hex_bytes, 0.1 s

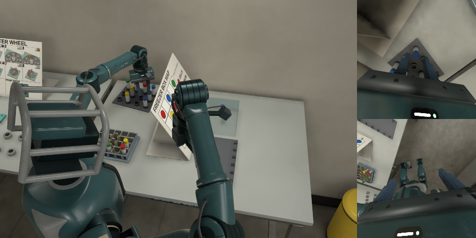R 18 676 586, 0 100 0, 47 0 -88, 110. L -189 1023 1304, 3 100 -9, -96 0 -28, 36. Base. Camera 1122, -1 68 73, 100 2 0

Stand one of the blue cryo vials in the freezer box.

8008008008008008000007F37F9854800800800ACF800800800
